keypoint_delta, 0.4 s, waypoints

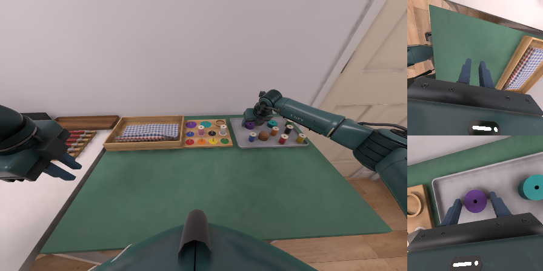R 237 412 554, -2 87 50, 100 -1 6, 63. L -324 285 190, -1 99 15, -4 -15 99, 18. Base. Camera 437, 0 66 75, 100 0 0

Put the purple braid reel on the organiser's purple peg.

R500500500505500500496500500 B500500500
